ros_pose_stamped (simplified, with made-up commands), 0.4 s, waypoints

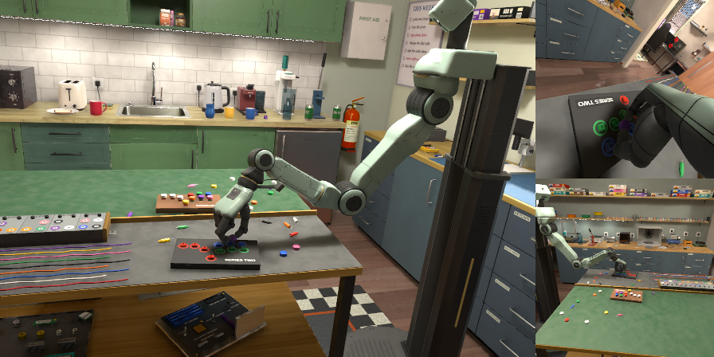R 694 247 47, 0 -1 -100, 69 72 -1, 9, tips 23 36 128, 24 74 130, 8 53 76, -14 51 68. Base. Camera 613 1391 630, -1 -95 -31, -100 -1 7
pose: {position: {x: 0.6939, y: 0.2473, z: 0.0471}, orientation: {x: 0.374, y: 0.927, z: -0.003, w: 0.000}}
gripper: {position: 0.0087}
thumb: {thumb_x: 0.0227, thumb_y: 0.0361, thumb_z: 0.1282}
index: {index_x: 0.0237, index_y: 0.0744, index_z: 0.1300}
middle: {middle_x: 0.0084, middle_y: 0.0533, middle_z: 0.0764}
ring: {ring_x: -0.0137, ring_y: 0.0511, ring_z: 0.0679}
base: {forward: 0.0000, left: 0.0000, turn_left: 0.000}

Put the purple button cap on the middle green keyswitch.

pose: {position: {x: 0.6939, y: 0.2626, z: 0.0382}, orientation: {x: 0.374, y: 0.928, z: 0.001, w: 0.001}}
gripper: {position: 0.0000}
thumb: {thumb_x: 0.0231, thumb_y: 0.0385, thumb_z: 0.1270}
index: {index_x: 0.0242, index_y: 0.0695, index_z: 0.1282}
middle: {middle_x: 0.0084, middle_y: 0.0533, middle_z: 0.0763}
ring: {ring_x: -0.0137, ring_y: 0.0507, ring_z: 0.0682}
